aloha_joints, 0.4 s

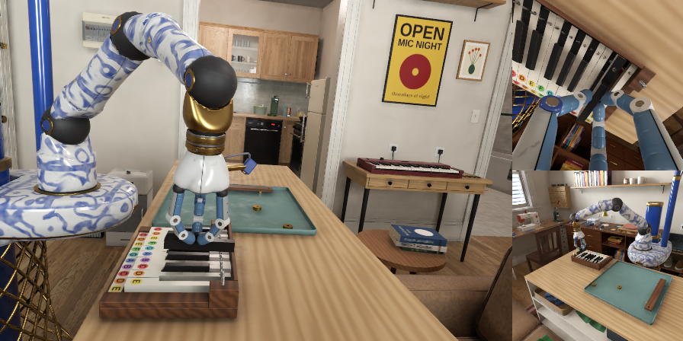R joints 34 45 -27 71 21 76 29, 418 -400 974, -4 12 -99, -1 -99 -12, 11, tips 0 -17 147, 10 8 145, -9 7 145. Torso joints 529. Base. Camera 431 -933 1209, 14 97 -22, 99 -13 8
[0.592, 0.788, -0.472, 1.235, 0.372, 1.324, 0.499, 0.08, 0.000, -0.017, 0.147, 0.010, 0.008, 0.145, -0.009, 0.007, 0.145, 0.529, 0.000, 0.000, 0.000]

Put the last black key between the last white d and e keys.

[0.643, 0.860, -0.464, 1.167, 0.388, 1.310, 0.481, 0.00, 0.000, -0.011, 0.145, 0.008, 0.004, 0.143, -0.006, 0.003, 0.143, 0.529, 0.000, 0.000, 0.000]
